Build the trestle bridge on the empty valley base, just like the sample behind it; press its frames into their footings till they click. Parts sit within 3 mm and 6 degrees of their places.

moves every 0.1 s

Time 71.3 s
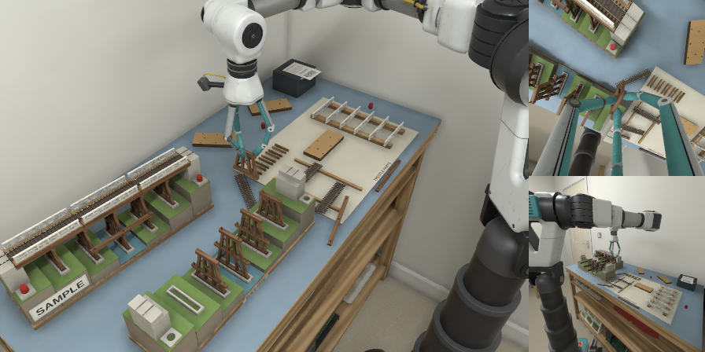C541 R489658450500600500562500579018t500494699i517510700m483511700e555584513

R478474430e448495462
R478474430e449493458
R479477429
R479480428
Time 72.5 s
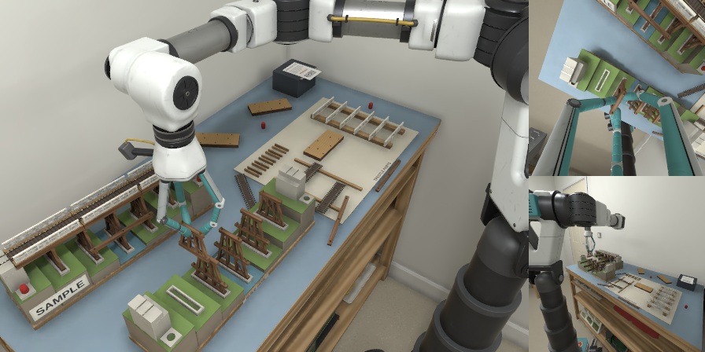C541 R467653384500600500561500579018t500494699i517510700m483511700e513583462

R492541469
R495539481500500501500
R498532490
R500523495
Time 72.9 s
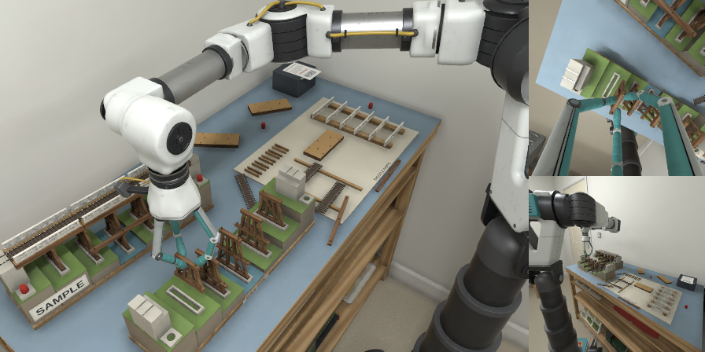C541 R465665378500600500561500579018t500494699i517510700m483511700e511589454

R501514498
hold
hold
hold
hold
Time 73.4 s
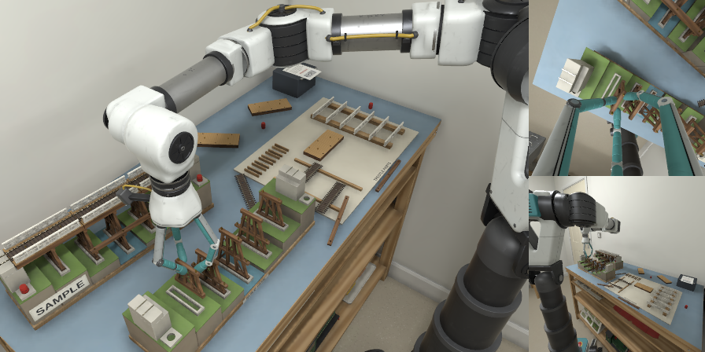C541 R465668377500600500561500579018t500494699i517510700m483511700e511590453

R501499498
R499500496
R498501494501500499500
R497502493
R498502493
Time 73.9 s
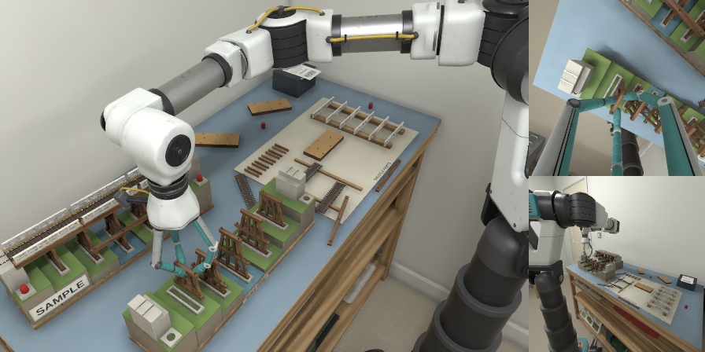C541 R464668376500600500561500579018t500494699i517510700m483511700e511591451

R497502493501501499500
R498501493
R497501493501501499500
R497502493
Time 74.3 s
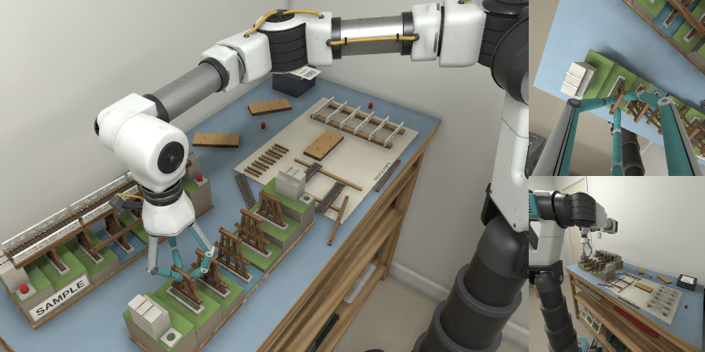C541 R463669374502600501562498579018t500494699i517510700m483511700e510591448

R497502494501500500500
R499502495501500500500
R500502497
R501503499
